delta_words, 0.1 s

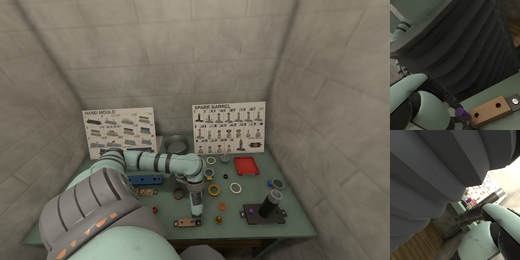R 214 626 -121, -2 93 36, -20 -36 91, 81, tips 13 -10 103, 18 89 104, 3 90 105. L -34 577 194, -14 99 -4, -28 0 96, 3, tips 13 -27 104, 13 -48 105, 5 -37 54. Base. Head 45 36. Camera 639, -3 63 78, 100 5 0

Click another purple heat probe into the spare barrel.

R right 0 tipaway 0t500500500 L right 35 up 15 away 23 ccw 3 close 2t501487496i502513495m500499498 B500500500 E500500
